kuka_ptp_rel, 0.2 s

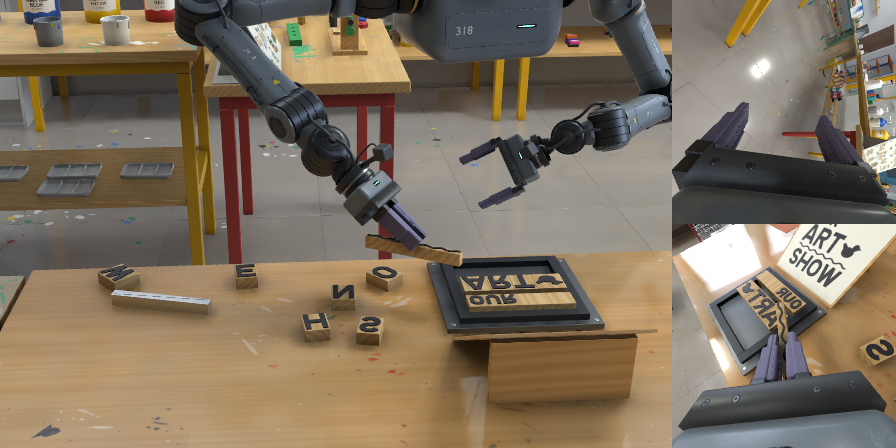R joints 71 87 -103 117 -13 6 -114, 463 -309 103, 54 58 -61, 73 -68 0, 13. L joints -1 37 -49 128 -62 -14 -107, 114 -42 41, -32 -81 -49, -70 -15 70, 94. Torso joints 349. Base. Camera 1776 -816 760, -88 25 -41, 28 96 -1

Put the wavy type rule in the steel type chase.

R: PTP_REL {A1 0.28, A2 -4.48, A3 0.98, A4 -0.88, A5 -3.17, A6 2.83, A7 -3.20}
R: GRIP(0.4)
